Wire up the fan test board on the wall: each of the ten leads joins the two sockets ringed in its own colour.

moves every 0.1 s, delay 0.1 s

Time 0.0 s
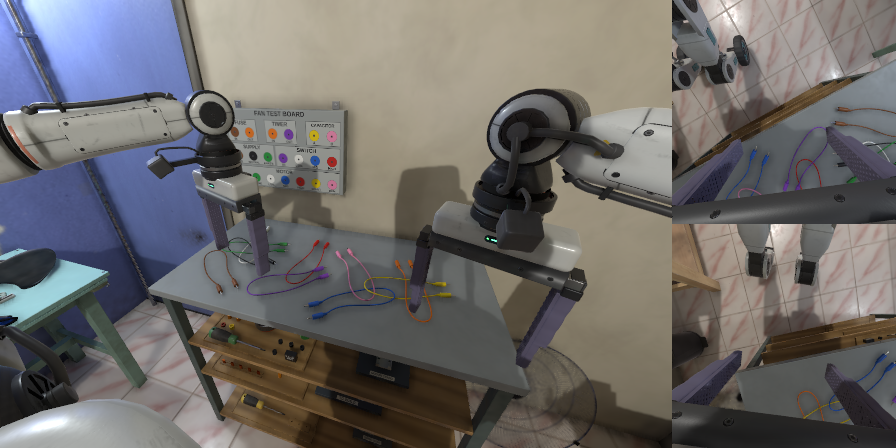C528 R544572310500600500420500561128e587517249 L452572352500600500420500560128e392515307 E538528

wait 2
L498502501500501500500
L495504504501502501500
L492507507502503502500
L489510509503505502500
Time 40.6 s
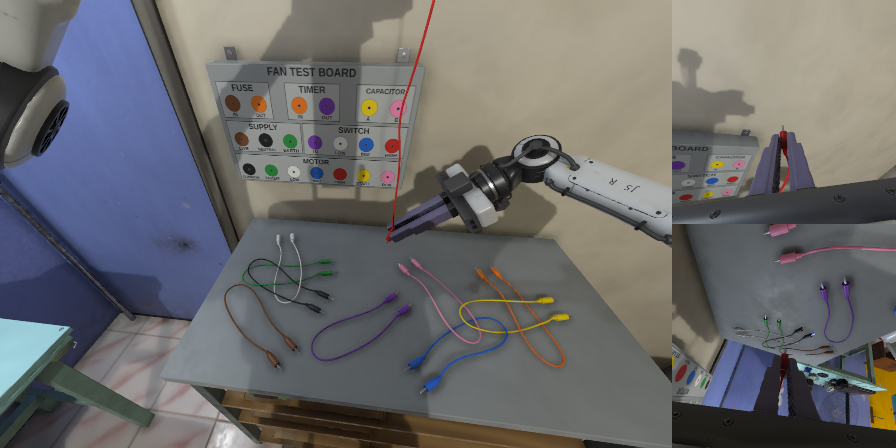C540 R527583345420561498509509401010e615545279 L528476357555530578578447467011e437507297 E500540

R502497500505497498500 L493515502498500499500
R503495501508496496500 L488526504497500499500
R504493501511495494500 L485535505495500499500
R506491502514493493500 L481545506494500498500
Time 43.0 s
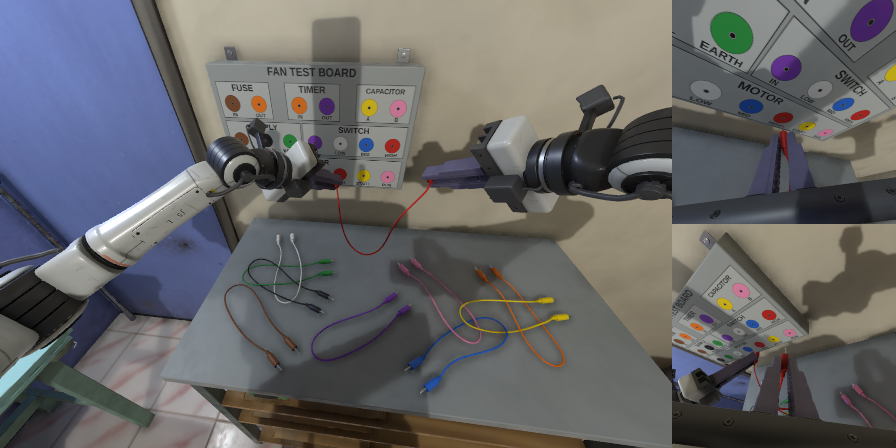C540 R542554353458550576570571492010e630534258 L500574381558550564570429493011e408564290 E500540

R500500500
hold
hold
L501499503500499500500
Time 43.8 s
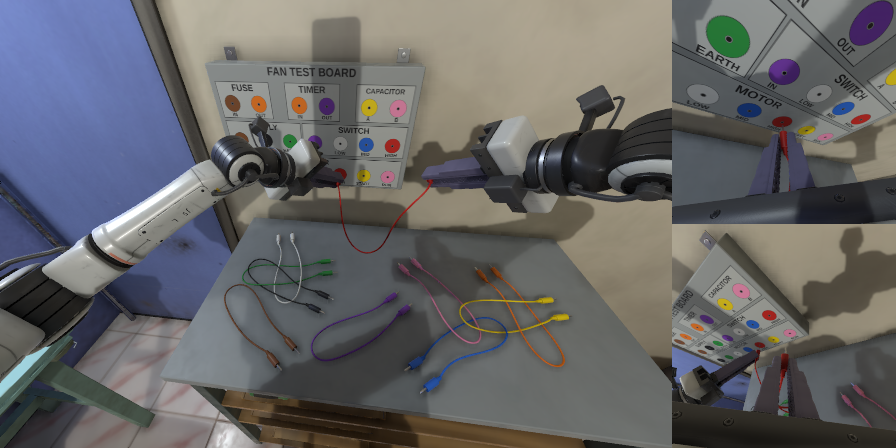C540 R542554353458550576570571492010e630534258 L500573383556550566570429493011e410564291 E500540

L501500509
L501499510501499500500
L501499511
L501499511
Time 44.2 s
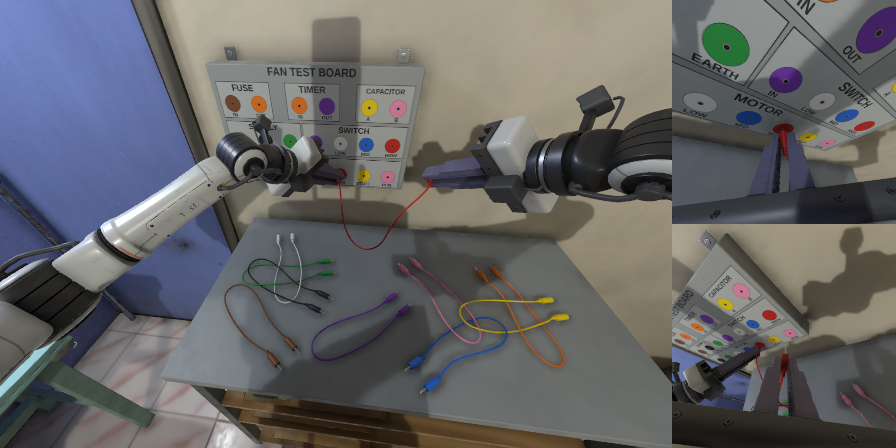C540 R542554353458550576570571492010e631534259 L501573387556550566571429494011e412563293 E500540

L501499512
hold
L500500510502498499500
L500500504
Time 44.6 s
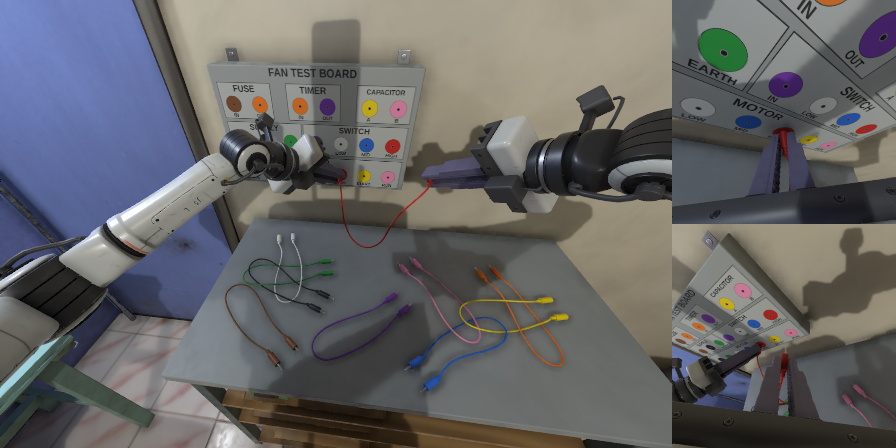C540 R542554353458550576570571492010e631534259 L501573388556551565571430494011e413562294 E500540

L499500499501499499500
L499500498
L500500498
hold
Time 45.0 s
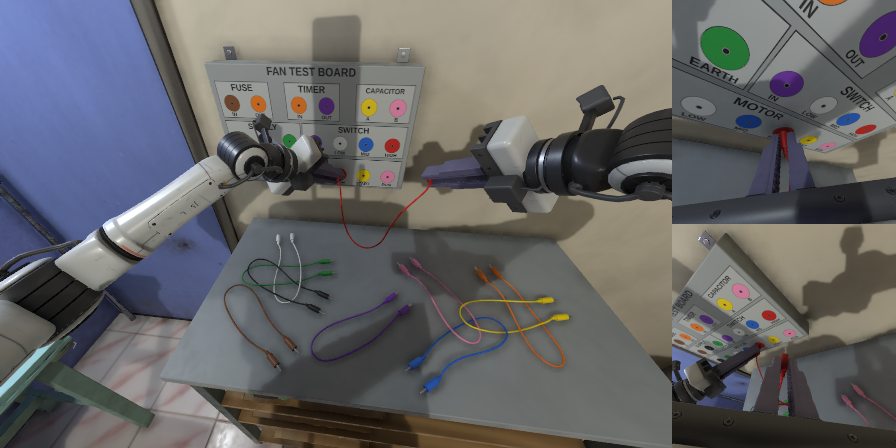C540 R542554353458550576570571492010e630534258 L501573387556549566570429494011e412563292 E500540

hold
L500500498500500500515
hold
hold
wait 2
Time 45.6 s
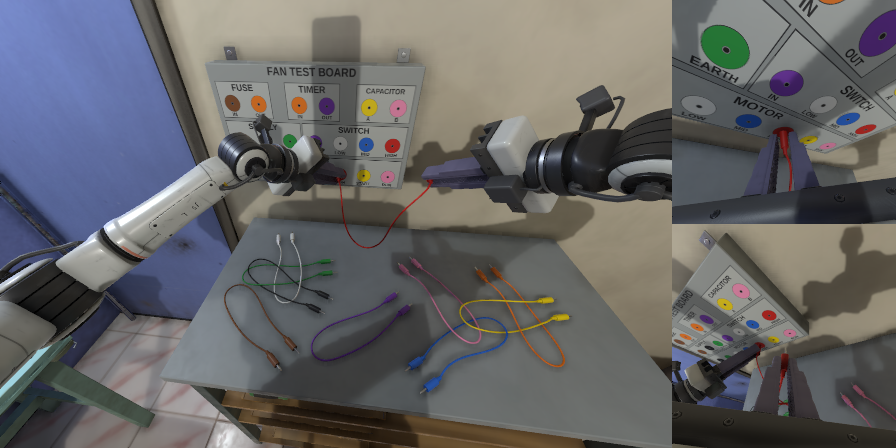C540 R542554353458550576570571492010e630534258 L501573387556549566570429493026e412563292 E500540

hold
R499498503 L497498497
R496493507 L493494492
R491489515 L488490484
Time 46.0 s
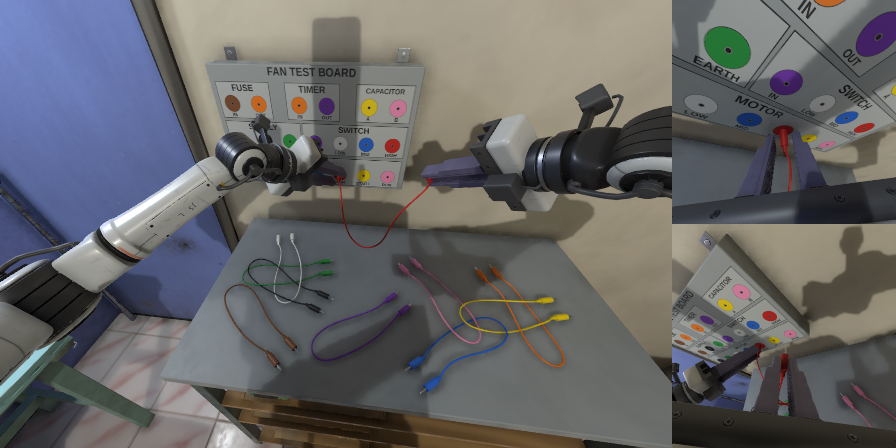C540 R542553355458550576570571492010e630534260 L499572385556549566570429494026e410563292 E500540

R486486524 L483486476
R484489530e483494528 L478483468
R483499533e481496528 L474484459
R485506530e482500524 L475495458499501501474
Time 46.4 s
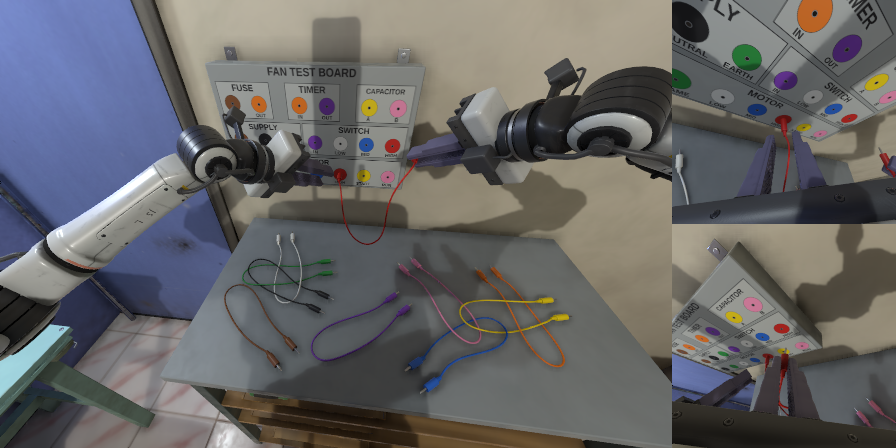C540 R535550367458550575570571492010e622532272 L490566371556549567570429494026e397563285 E500540

R488510524e485501518 L480512466
R492510519e489503513 L486522477499502500500e477507477
R494508515 L491521487
R495505510 L496515494
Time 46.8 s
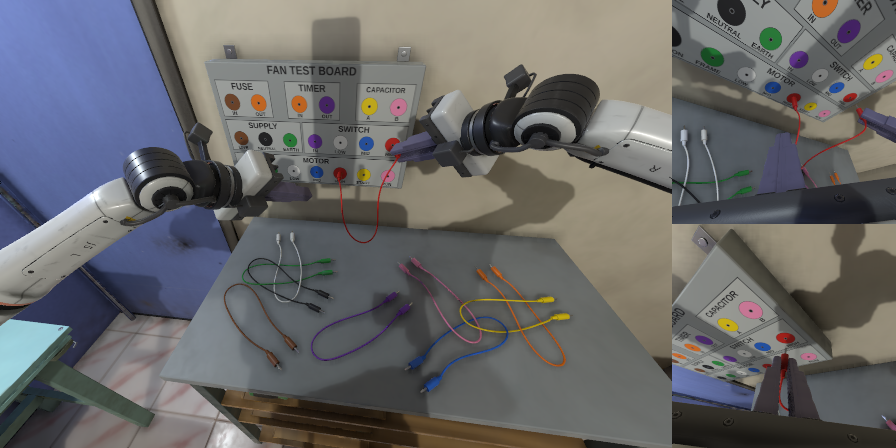C540 R531553376458550576570571492010e617533279 L483572360557550565570429493000e388565275 E500540

L499508498
R500501501
hold
hold
hold
